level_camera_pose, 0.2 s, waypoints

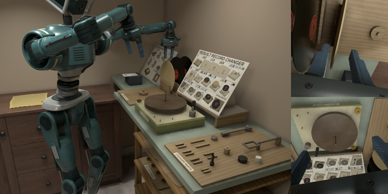R -47 216 1221, 23 96 14, -54 1 84, 110. L 162 315 1657, -4 100 -2, -93 -4 -36, 36. Base. Camera 583, 0 35 94, 100 -1 0
R488554555523596514446501584110 L540579664496600498407496464036 B500500500

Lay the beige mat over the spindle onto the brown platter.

L541579664497600499407496464036
